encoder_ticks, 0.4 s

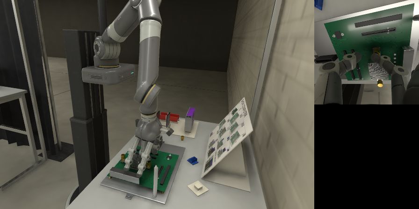R joints 25 52 -20 109 35 39 14, 443 -298 91, 3 13 -99, -22 -97 -14, 23, tips 0 -25 176, 30 124 157, 0 21 177, -30 124 157. Torso joints 956. Base. Camera 674 -950 566, -29 89 -34, 95 32 3
2329,2635,1816,3286,2451,2487,2207,23,0,-25,176,30,124,157,0,21,177,-30,124,157,956,0,0,2048

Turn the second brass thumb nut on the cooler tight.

2255,2658,1729,3314,2708,2468,2629,38,0,-26,176,30,124,157,0,36,182,-30,124,157,956,0,0,2048
